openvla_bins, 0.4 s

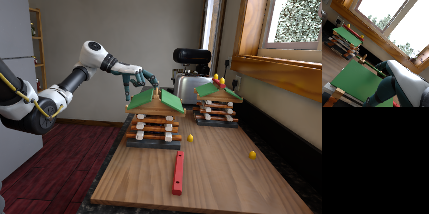R -72 -56 800, 37 89 27, 93 -35 -12, 96, tips 15 -12 123, 23 105 124, 6 106 125, -10 40 66, -21 39 60. Base. Camera 366, 6 -96 -28

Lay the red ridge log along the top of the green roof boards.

129 122 125 128 128 128 234 128 137 129 128 116 129 128 118 128 128 128 128 128 128 128 128 128 128
